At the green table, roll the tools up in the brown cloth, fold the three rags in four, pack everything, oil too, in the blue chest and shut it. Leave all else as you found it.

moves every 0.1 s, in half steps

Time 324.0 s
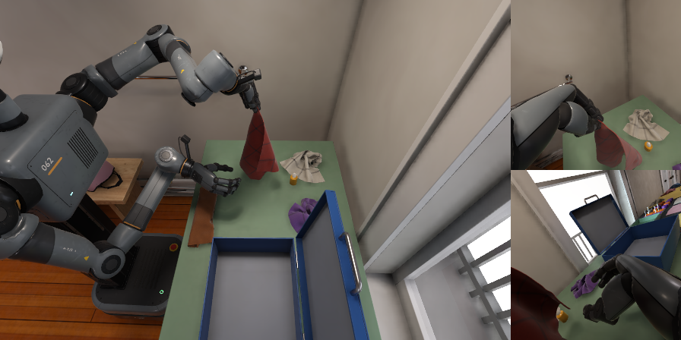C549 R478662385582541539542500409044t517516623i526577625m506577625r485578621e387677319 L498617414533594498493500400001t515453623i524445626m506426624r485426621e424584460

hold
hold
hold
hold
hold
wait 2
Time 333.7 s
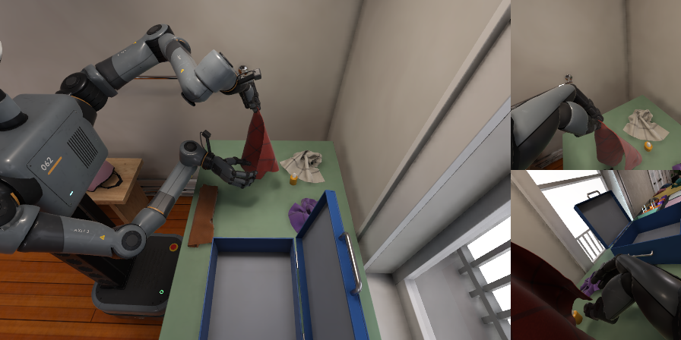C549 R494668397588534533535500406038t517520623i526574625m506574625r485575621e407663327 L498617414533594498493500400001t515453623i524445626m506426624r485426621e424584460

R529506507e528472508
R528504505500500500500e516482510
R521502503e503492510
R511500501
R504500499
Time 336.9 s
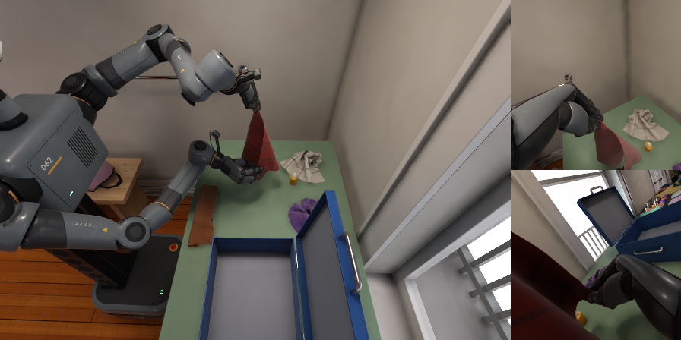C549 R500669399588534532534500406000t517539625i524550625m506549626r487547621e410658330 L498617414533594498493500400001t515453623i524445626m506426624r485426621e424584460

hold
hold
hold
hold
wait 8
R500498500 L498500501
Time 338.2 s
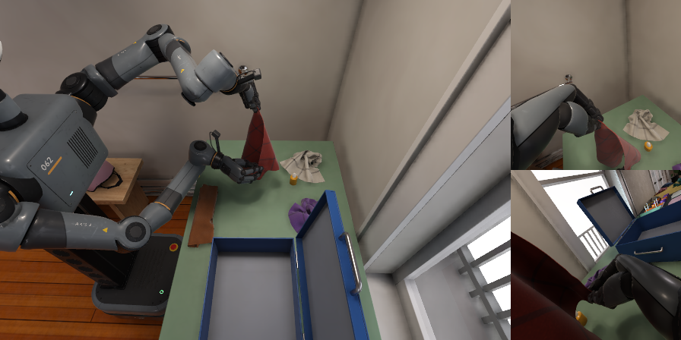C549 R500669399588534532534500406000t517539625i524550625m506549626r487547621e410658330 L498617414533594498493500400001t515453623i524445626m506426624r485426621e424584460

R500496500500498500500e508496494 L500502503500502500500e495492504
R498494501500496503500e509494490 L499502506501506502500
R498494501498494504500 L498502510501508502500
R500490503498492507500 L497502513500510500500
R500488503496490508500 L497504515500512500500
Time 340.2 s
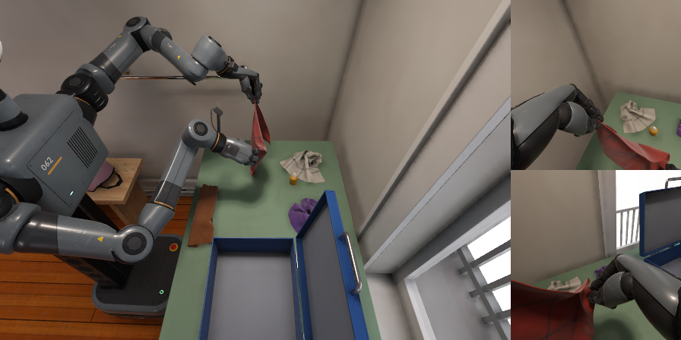C549 R497653405544573553577500436000t516539625i524551625m506549626r487547621e420648318 L497625437521596480432500427000t514452622i524446626m506426624r485426621e398586486

R498480507488482510500e527454485 L499508527500522500500
R498480507488482510500e522460489 L499508527501522502500
R498480507488482510500 L499508527501524502500
R498478507488482507500 L499508527500524500500
R498478507488482507500 L497508528500522500500
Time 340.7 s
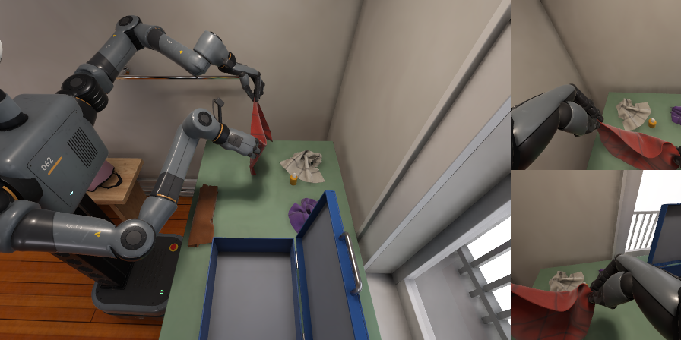C549 R496649406529582550587500450000t516539625i524551625m506549626r487547621e425639316 L496627444516596476417499444000t514451622i524446626m506426624r485426621e389587489

R498480507485482507500 L497510528502522499500
R498480507485482507500 L499508527502522499500
R498480510485482507500 L499508527501524502500
R499482508485482507500 L499508527501524502500
R498480507487482506500 L499508527500522500500
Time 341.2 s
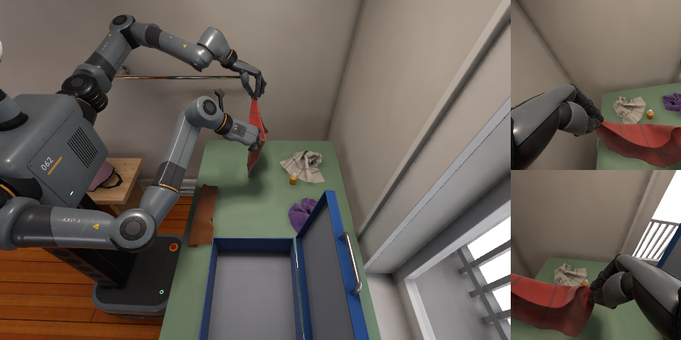C549 R495644408515590541594500465000t516539625i524550625m506549626r487547621e428632319 L496630452510596474407500463000t514451622i524446625m506426624r485426621e383587491

R496480508485482504500 L499510527500522500500
R496480508485482504500 L499508527501522502500
R498480510485482504500 L499508527501524502500
R496482508485482504500 L499508527502522499500
R496482508484482503500 L499508527502522499500
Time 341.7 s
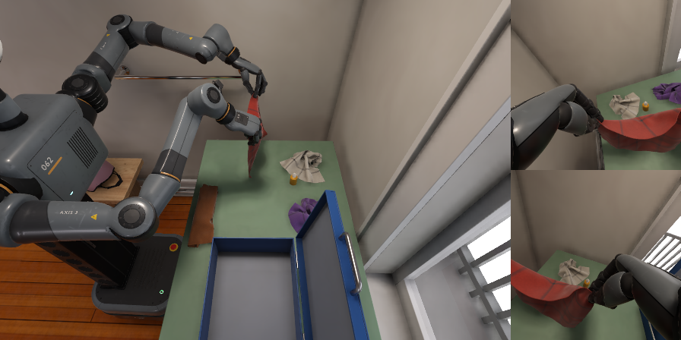C549 R494639410506595530598500481000t516539625i524550625m506549626r487547621e430625322 L495632459505596474401500483000t514450621i524446625m506426624r485426621e381587492

R498482507486484502500 L498508525501520502500
R496484508488486502500 L499506521501518502500
R497486505490488500500 L498506517500516500500
R498488504490488500500e504476505 L499506514500514500500
R498490504493490501500 L497504513500512500500
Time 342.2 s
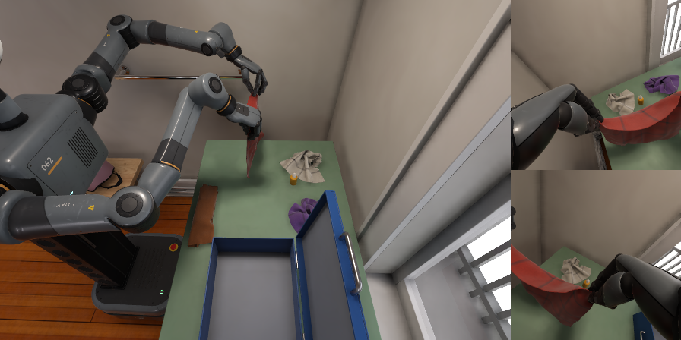C549 R494635412502598520600500494000t515539625i524550625m506549626r487547621e431619325 L495634464500596474400500499000t514450621i524447625m506426624r485426621e381587492

R500492503496494501500 L500502510503510500500
R498494501496496501500 L501502507
L500500503500504500500
R498498501499498498500 L498500501
hold
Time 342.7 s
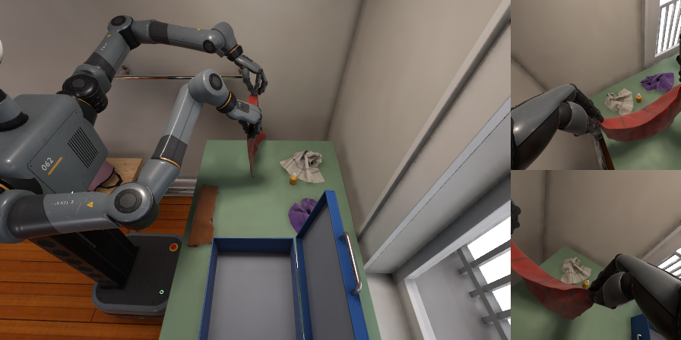C549 R493634412501598518600499497000t515539625i524550625m506549626r487547621e431617326 L495634466499597474400500503000t514450621i524447625m506426624r485426621e381587492

hold
hold
hold
hold
hold
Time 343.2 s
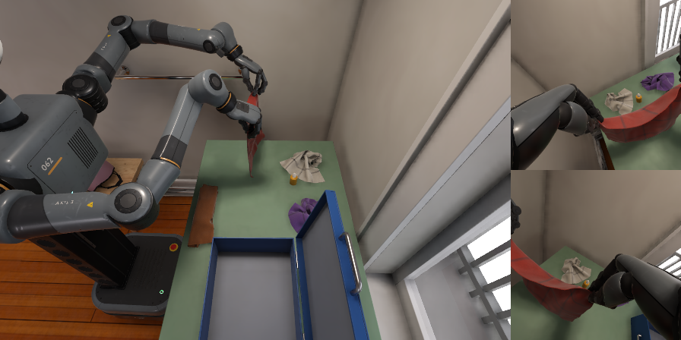C549 R493634412501598518600499497000t515539625i524550625m506549626r487547621e431617326 L495635466499597474400500503000t514450621i524447625m506426624r485426621e381587492

hold
hold
hold
hold
hold
hold
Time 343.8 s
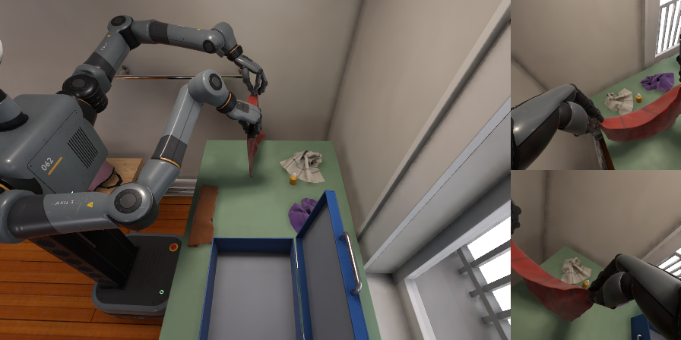C549 R493634412501598518600499497000t515539625i524550625m506549626r487547621e431617326 L495634466499597474400500503000t514450621i524447625m506426624r485426621e381587492

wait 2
R500502500 L500502500
R499504498498500501500 L500504503
R497510500 L498510504503500500500
R497512503497500500500 L497514505
R494518502497500500500 L495518507504500499500
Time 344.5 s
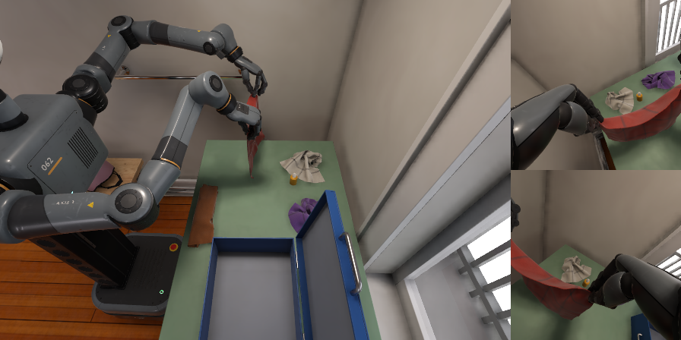C549 R493636412501599516600500497000t515539625i524550625m506549626r487547621e431618326 L495636466499597475400500503000t514450621i524447625m506426624r485426621e381587492

R491520502496500501500 L494520508504500499500
R488524505 L492524509504500499500
R485526504498500501500 L491526508504500499500
R481528503 L485530507503500500500
R476526502500500503500 L481528508501500502500
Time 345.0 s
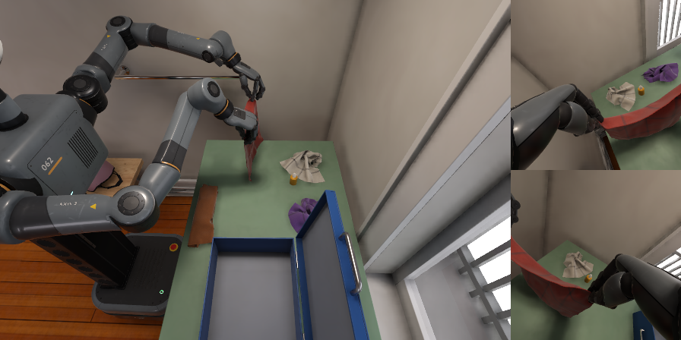C549 R490643413500599514600500497000t515539625i524550625m506549626r487547621e431621326 L492643469499598479400500503000t514450621i524446625m506426624r485426621e379588493

R470526501498500504500 L475528508500500503500
R467526501499500506500 L470528507501500504500
R466524503501500504500 L464526507501500504500
R464522501499500506500e500502484 L463524505499500506500
R462520501499500506500e504488483 L461522504499500506500
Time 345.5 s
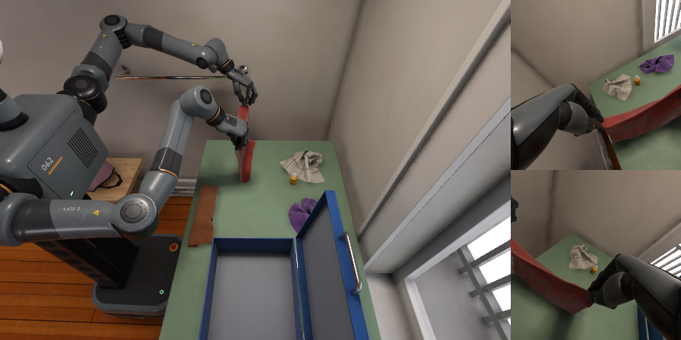C549 R481650414496599514600505496000t515539625i524550625m506549626r487547621e430625324 L484651471496598479400496503000t514450621i524446625m506426624r485426621e373587493

R463518502499500506500e501496486 L463522502501500507500
R464518501501500507500e499506493 L463520502501500507500
R464518501501500507500e501502492 L463520502501500507500
R464518501499500506500e504490489 L464520501499500506500
R464516501499500506500e502494490 L463518499499500506500
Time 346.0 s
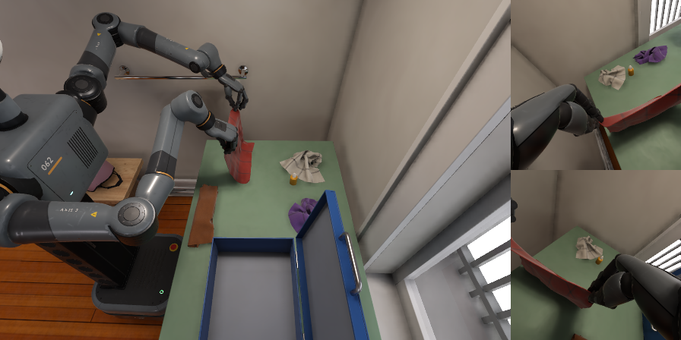C549 R471655414491599514599510496000t515539625i524550625m506549626r487547621e430624320 L474656472491597479400491503000t514450621i524446625m506426624r485426621e367585493

R463514502501500507500 L462516501501502507500
R462516501499500508500 L462516501499500508500
R462514501499500508500 L462516501499500508500
R461514504501498507500 L462516501501500507500
R460514502501500507500 L460514502501500507500
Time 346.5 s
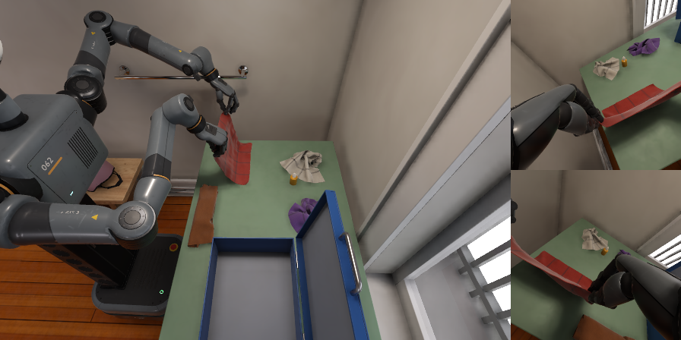C549 R460659415484598515599516497000t515539625i524550625m506549626r487547621e430627320 L463661472484597480401485503000t514450621i524446625m506426624r485426621e361583493

R459512500499500508500 L459512500499500508500e476502499
R457510502499500508500e502494496 L459510500500500510500e475500498
R457508502499500508500e506478492 L457510499502502509500
R459508500500500510500e503488495 L454512501500500510500
R459508500500500510500 L456510500499500508500
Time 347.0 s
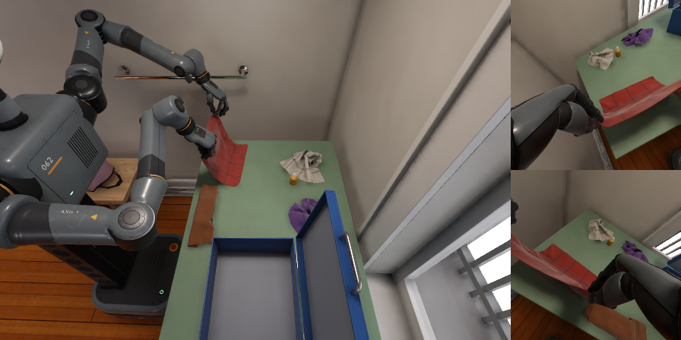C549 R449662415477596515597524496000t515539625i524550625m506549626r487547621e430626319 L451663472477595480403477503000t514450621i524446625m506426624r485426621e354582491

R462510501499500508500 L459510500499500508500
R466512503501500507500 L464512501501500507500
R473520502501500507500 L470518501500500510500
R477526501499500508500 L477524501500500510500
R483532501500498510500 L484534500499500508500
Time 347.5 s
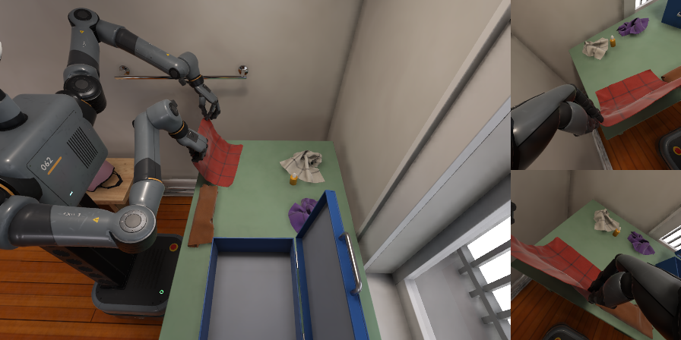C549 R440667415470594515595531496000t515539625i524550625m506549626r487547621e429630319 L442668472469593480405469503000t514450621i524446625m506426624r485426621e350581490

R487538500502498509500 L487540500501500507500
R496538498499500506500 L494538499501500507500
R504532499499500506500 L502530499501500504500
R510524500501500504500 L510526500501500504500
R514520498 L516522500
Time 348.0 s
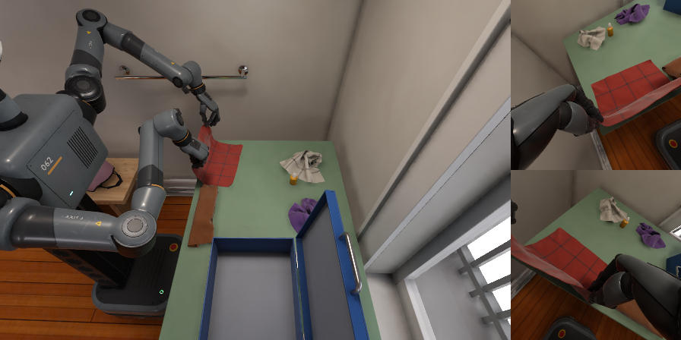C549 R439675415464592515593536497000t515539625i524550625m506549626r487547621e427635318 L441677472464591480407464503000t514450621i524446625m506426624r485426621e356582492

R514516498501500502500 L514516498
R512512498500500503500 L513512500501500502500
R509508498 L508508501
R506504501 L507504499
R503504500
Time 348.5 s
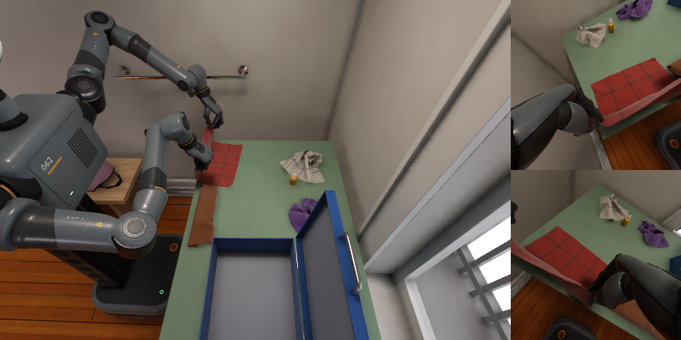C549 R442678415463592515593538497000t515539625i524550625m506549626r487547621e427635318 L444680472463591480407463503000t514450621i524446625m506426624r485426621e361584493

hold
hold
R500498500
L500500500
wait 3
R502500499 L502500499
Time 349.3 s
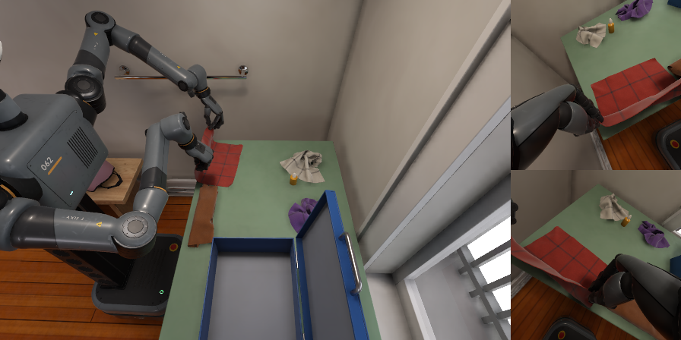C549 R442679415463592515593538497000t515539625i524550625m506549626r487547621e427635318 L444680472463591480407463503000t514450621i524446625m506426624r485426621e361584493

R506502498 L506502498500502500500
R510506497498502501500 L513504497500502503500
R515508496498504504500 L519504497500502503500
R517510496 L526506497501504502500
R522512495497502503500 L530508496504506502500
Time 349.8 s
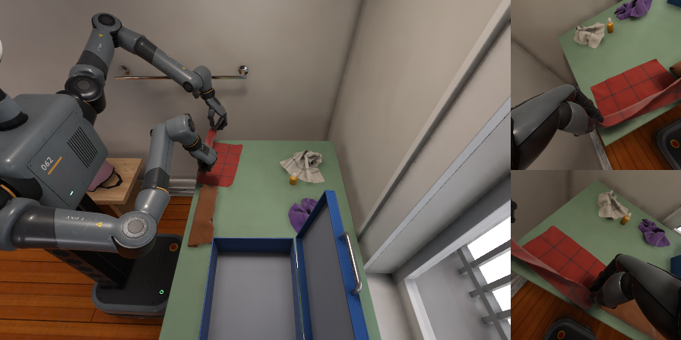C549 R446680414462591515592539495000t515539625i524550625m506549626r487547621e427636318 L449682471461590482408461505000t514450621i524446625m506426624r485426621e365586494

R523514494497504503500 L532510494504506502500
R525514495497504503500 L532512494503504503500
R523514494 L532514494503504503500
R523514494498502501500e503494503 L532514494503506500500
R523516494498504501500e503494503 L529514494503506500500
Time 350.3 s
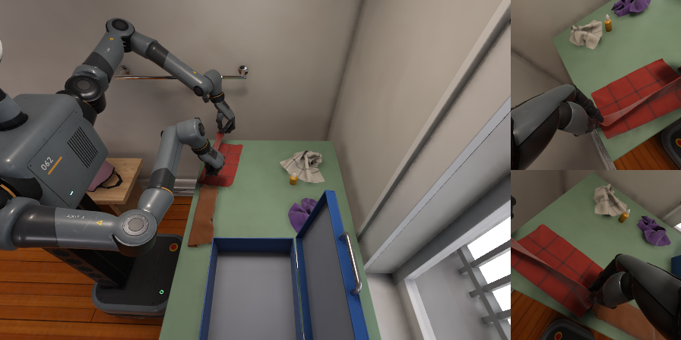C549 R452684413460591514591541491000t516539625i524550625m506549626r487547621e427635319 L457685470458590486409459509000t514450621i524446625m506426624r485426621e375590494

R522516495498504501500 L529514494503504500500
R522518495498504501500 L530516493503504500500
R523518496 L529518494506506501500
R522518495498502501500 L528520493506506501500
R522518495 L528518493503504500500
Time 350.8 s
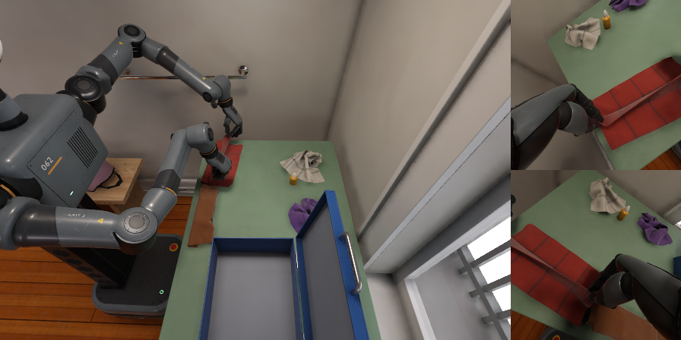C549 R459689412459590513590542488000t516539625i524550625m506549626r487547621e427635321 L465690469457590491410458511000t514450621i524446625m506426624r485426621e384595493

R520520496497502500500 L528518493503504500500e532512492
R519520495497502500500 L528520493504504499500e534510490
R519520495 L528520493504504499500
R517522496497500500500 L526520494504504499500
R517522496 L526520494504504499500
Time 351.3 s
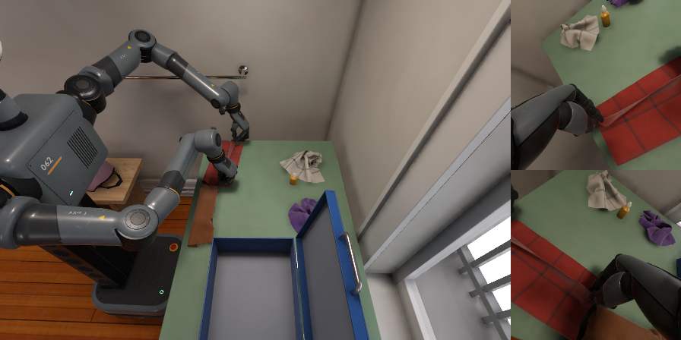C549 R464695411459591511590542487000t516539625i524550625m506549626r487547621e426636323 L473695467457590496411457513000t514450621i524446625m506426624r485426621e393599491

R519518497497500500500 L525518495504504499500
R516516497 L520516496504504499500
R510514500 L516512497
R506510498 L510508497503502497500
R503506497 L507504496
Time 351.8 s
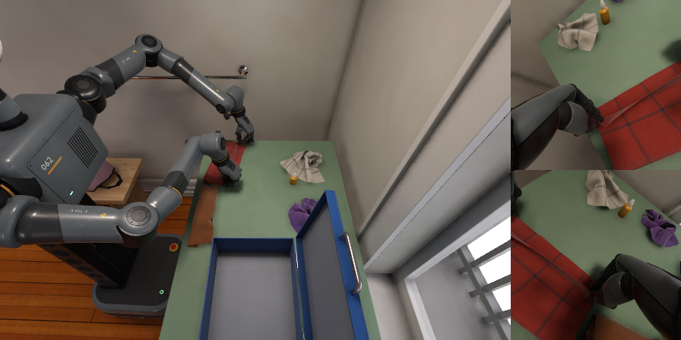C549 R467699410459591511590542486000t516539625i524550625m506549626r487547621e426636325 L477699466457590499411458515000t514450621i524446625m506426624r485426621e398602489

hold
R500500500498500501500
R500500500 L500500500
hold
hold
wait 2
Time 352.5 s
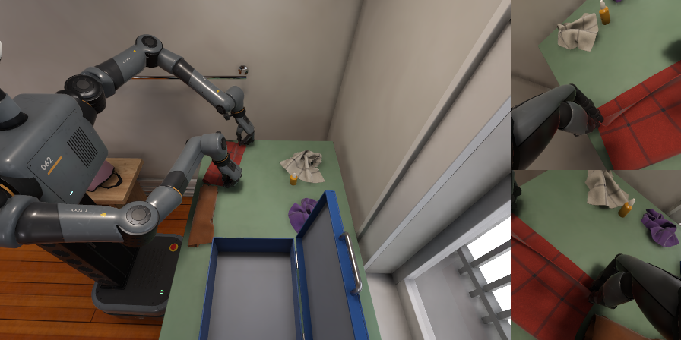C549 R467699410459590510589542486000t516539625i524550625m506549626r487547621e426636326 L477699466458591500410458514000t514450621i524446625m506426624r485426621e399602489

R505500496496500493500t503518493i499490496m500495497r500502500 L502502496502500493500t503519502i501490499m500513500r501510501
R509500495494498487500t502507496i500500499m500503498r499508501 L503502495504502486500t503529502i501487498m500508500r501508500
R510500497494498484500t501494499i501511500m500513500r499517502 L503502495506502482500t506533502i502482498
R510500497495498481500t501489499i502516500m500513500r499513500 L506502495506502482500t502515501i501491500
R509500495495498481500t502488500i502516499m500513500r499508499 L506504495502502483500t500499500i500499501
